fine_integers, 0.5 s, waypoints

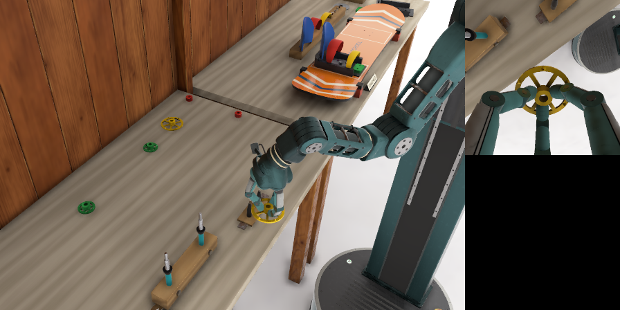R 509 -240 1003, 0 -1 -100, -54 84 -1, 19, tips 0 -17 152, 17 10 152, -14 8 153. Base. Camera 1223 212 1855, -60 -48 -63, -63 77 1
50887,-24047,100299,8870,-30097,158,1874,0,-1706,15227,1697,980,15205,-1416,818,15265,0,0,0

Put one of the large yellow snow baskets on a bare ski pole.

50575,-24339,100297,8738,-30164,72,340,0,-871,14847,584,372,14695,-215,117,14659,12706,-865,-1447
